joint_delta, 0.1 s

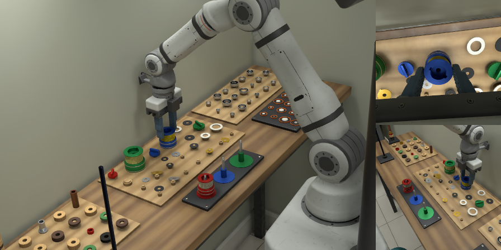R joints 5 30 100 0 50 0, 599 -48 58, 1 0 -100, -9 -100 0, 49. Torso joints 370. Camera -362 1234 994, 49 -71 -50, -84 -53 -7

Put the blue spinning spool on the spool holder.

R500495497500509500495
